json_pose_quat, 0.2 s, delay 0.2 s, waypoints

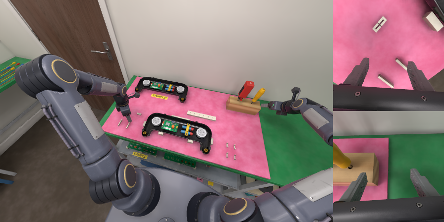R 698 -452 116, 65 6 -76, 9 -100 -1, 79. L 417 384 64, 0 0 -100, -78 -62 0, 69. Base. Camera 45 21 716, 58 17 -80, 29 -96 0
{"right": {"position": [0.698, -0.452, 0.116], "rotation": [0.019, -0.937, -0.041, -0.346], "gripper": 0.079}, "left": {"position": [0.417, 0.384, 0.064], "rotation": [0.001, 0.900, -0.435, 0.001], "gripper": 0.069}, "base": [0.000, 0.000, 0.000]}

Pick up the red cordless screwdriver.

{"right": {"position": [0.757, -0.475, 0.079], "rotation": [0.002, -0.924, -0.005, -0.381]}, "left": {"rotation": [0.002, 0.900, -0.435, 0.001]}}
